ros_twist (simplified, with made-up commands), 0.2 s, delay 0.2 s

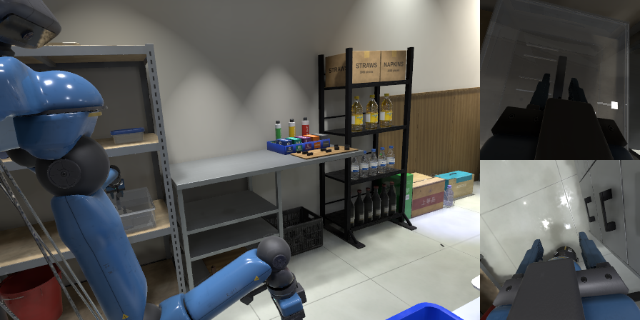R 430 -417 664, 16 -9 -98, -50 -87 0, 69. L 503 857 727, 23 62 -75, 94 -35 0, 38. Base. Camera -46 -781 1234, 67 71 -22, 72 -69 -7

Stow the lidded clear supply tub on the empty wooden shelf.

right_twist: {linear: {x: 0.000, y: 0.000, z: 0.000}, angular: {x: 0.00, y: 0.00, z: 0.00}}
right_gripper: {position: 0.069}
left_twist: {linear: {x: -0.062, y: -0.156, z: 0.011}, angular: {x: 0.00, y: 0.00, z: 0.00}}
left_gripper: {position: 0.038}
cmd_vel: {linear: {x: 0.000, y: 0.000}, angular: {z: 0.00}}
